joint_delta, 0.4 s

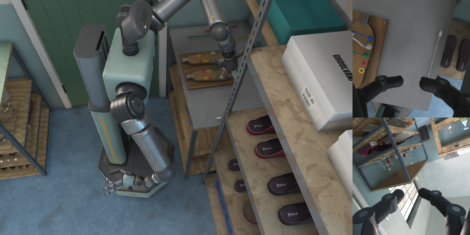R joints 36 28 -137 67 -69 42 -127, -78 -311 566, -99 9 -7, -11 -95 30, 22, tips 0 -21 145, 23 103 129, 0 19 147, -23 103 129. L joints 133 23 -116 113 -72 16 -70, 531 116 1015, 29 8 -95, 41 -91 5, 22, tips 0 21 129, 23 -100 131, 0 -19 131, -23 -100 131. Torso joints 640. Base. Camera 279 -859 2089, -1 54 -84, 100 8 4

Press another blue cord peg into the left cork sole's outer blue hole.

R501501501502500499501500t500500500i500500500m500500500r500500500 L527589444539506471769501t500500500i500496497m500500500r500496497 B500500500
